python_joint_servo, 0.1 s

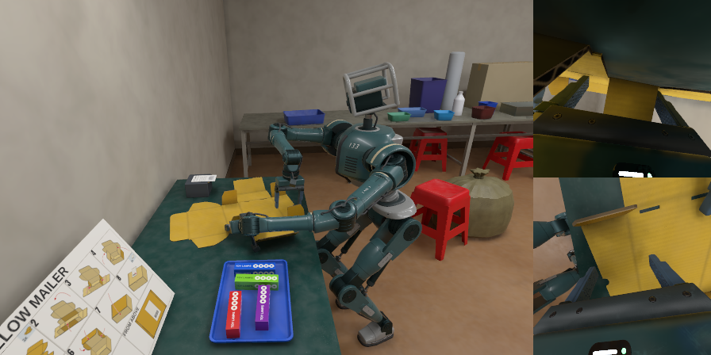R joints 99 8 -94 97 -87 86 -2, 400 46 46, 8 0 -100, 100 1 8, 90. L joints 72 28 -72 48 -48 72 -85, 612 106 18, 2 -87 -50, 100 1 2, 110. Torso joints 252. Base. Camera 765 1159 672, -22 -89 -39, -97 26 -4
right.servo_j([1.720, 0.137, -1.647, 1.690, -1.511, 1.499, -0.036])
right.gripper.move(0.090)
left.servo_j([1.258, 0.497, -1.255, 0.844, -0.844, 1.252, -1.479])
left.gripper.move(0.110)
torso.move(0.252)
base.move(0.000, 0.000, 0.000)

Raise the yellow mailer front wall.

right.servo_j([1.692, 0.139, -1.659, 1.727, -1.519, 1.484, 0.000])
left.servo_j([1.246, 0.500, -1.266, 0.853, -0.869, 1.225, -1.505])
